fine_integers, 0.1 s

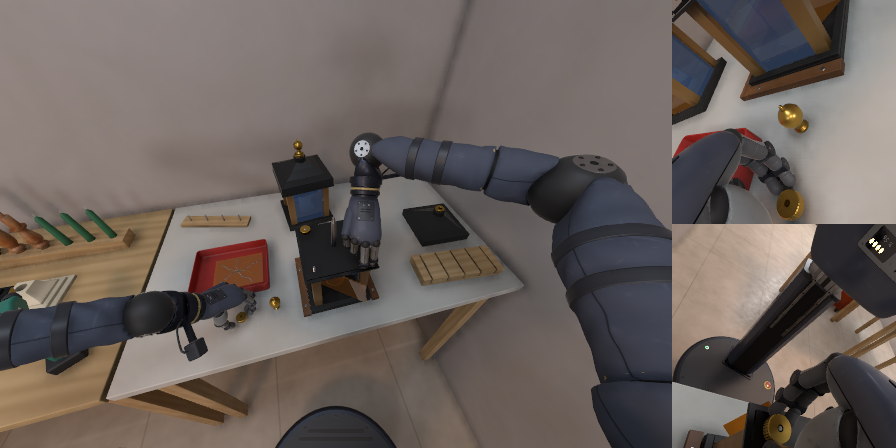R 446 -67 179, -1 1 -100, -100 7 1, 18, tips 15 30 124, 24 63 125, 7 62 125, -10 43 57, -22 41 52. L 376 244 15, 2 1 -100, -78 63 -1, 34, tips 15 -22 124, 23 -72 125, 6 -72 125, -10 -40 66, -21 -39 60. Base. Head 0 45. Camera 132 0 590, 71 0 -71, 0 -100 0
44574,-6744,17908,-21349,23006,221,1760,1472,3019,12406,2388,6327,12500,650,6231,12480,-985,4268,5727,-2158,4141,5184,37611,24380,1498,-13460,28115,-31,3425,1476,-2237,12429,2342,-7158,12501,619,-7166,12496,-958,-4006,6641,-2119,-3914,5954,0,0,0,9,7819

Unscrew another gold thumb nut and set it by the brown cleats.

44521,-6781,17900,-26031,17559,33,288,1521,4367,12056,2291,5713,12342,591,5680,12328,-990,4296,5653,-2128,4107,5203,37514,24436,1421,-13458,28109,-51,3766,1481,-1910,12507,2348,-7178,12504,616,-7185,12502,-961,-4008,6656,-2074,-3913,5955,-4,1,-3,16,7830
